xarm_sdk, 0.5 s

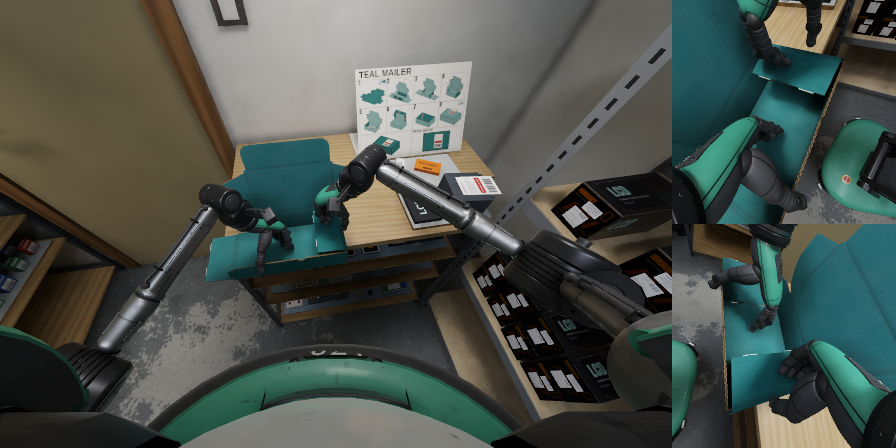R 446 2 910, -12 -16 -98, 50 84 -20, 34, tips 15 20 124, 21 68 124, 4 70 124, -13 75 122, -28 78 109. L 370 155 864, -47 -2 -88, -79 46 41, 96, tips 15 8 123, 21 -105 124, 4 -106 125, -13 -107 121, -28 -104 102. Base. Head 0 53. Camera 83 -2 1409, 59 0 -81, 0 -100 0
right.set_servo_cartesian([445.8, 2.4, 910.4, -168.2, -1.2, 148.9])
right.set_gripper_position(304)
right.move_thumb(15.2, 19.6, 124.0)
right.move_index(20.6, 67.7, 124.0)
right.move_middle(4.1, 70.1, 123.7)
right.move_ring(-12.6, 74.8, 121.6)
right.move_little(-27.6, 77.9, 109.3)
left.set_servo_cartesian([370.0, 155.2, 864.4, 155.1, -13.4, -114.4])
left.set_gripper_position(850)
left.move_thumb(15.0, 8.3, 122.9)
left.move_index(20.6, -105.1, 124.4)
left.move_middle(3.8, -106.3, 124.9)
left.move_ring(-13.2, -107.4, 121.2)
left.move_little(-28.3, -104.5, 102.2)
base.move(0.0, 0.0, 0.0)
head.move(-0.1, 52.6)

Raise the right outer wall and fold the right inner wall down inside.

right.set_servo_cartesian([453.9, 1.1, 904.1, -167.2, -0.5, 170.3])
right.set_gripper_position(509)
right.move_thumb(15.1, 16.0, 124.0)
right.move_index(22.0, 87.8, 125.5)
right.move_middle(4.1, 88.7, 126.6)
right.move_ring(-12.6, 78.9, 121.4)
right.move_little(-27.6, 79.9, 109.3)
left.set_servo_cartesian([368.6, 155.6, 859.1, 153.4, -14.4, -114.4])
left.move_thumb(14.4, 7.6, 123.2)
left.move_index(20.6, -106.3, 124.3)
left.move_middle(3.7, -106.5, 124.9)
left.move_ring(-13.7, -113.2, 119.7)
left.move_little(-28.5, -104.1, 102.6)
base.move(0.0, 0.1, 0.0)
head.move(0.1, 52.5)
